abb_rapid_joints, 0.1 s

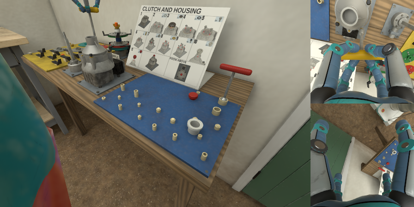R joints 121 70 -77 96 127 -109 -32, 383 -249 1301, 0 0 -100, 0 100 0, 126, tips 0 -73 123, 72 0 123, 0 72 123, -72 0 123. L joints 58 105 -65 81 -74 85 150, 358 654 1062, -1 1 -100, -93 37 1, 18, tips 0 15 122, 16 0 122, 0 -17 122, -16 0 122. Torso joints 482. Base. Head 47 37. Camera 135 64 1089, 54 58 -61, 73 -68 0
T_ROB_R: MoveAbsJ [121.3,70.2,-77.5,95.6,126.6,-109.2,-32.3], vmax, fine, tool0;
T_ROB_R: g_MoveTo 126.1;
T_ROB_R: Set_thumb [0.0,-72.6,123.2];
T_ROB_R: Set_index [72.4,0.0,123.3];
T_ROB_R: Set_middle [0.0,72.4,123.3];
T_ROB_R: Set_ring [-72.4,0.0,123.3];
T_ROB_L: MoveAbsJ [58.2,105.4,-64.6,81.3,-73.5,85.4,149.9], vmax, fine, tool0;
T_ROB_L: g_MoveTo 18.4;
T_ROB_L: Set_thumb [0.0,15.2,122.1];
T_ROB_L: Set_index [15.9,0.0,122.1];
T_ROB_L: Set_middle [0.0,-16.6,121.8];
T_ROB_L: Set_ring [-15.7,0.0,121.9];
Set_torso [481.7];
Set_base [0.0,0.0,0.0];
Set_head [47.2,37.4];

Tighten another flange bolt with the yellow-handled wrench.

T_ROB_L: MoveAbsJ [58.2,105.5,-64.6,81.5,-73.5,85.3,149.7], vmax, fine, tool0;
T_ROB_L: g_MoveTo 3.8;
T_ROB_L: Set_thumb [-2.0,-1.8,112.1];
T_ROB_L: Set_index [-1.2,6.0,113.2];
T_ROB_L: Set_middle [-8.0,3.4,109.8];
T_ROB_L: Set_ring [8.2,6.0,107.0];
Set_base [-0.3,0.1,0.0];
Set_head [47.1,37.4];
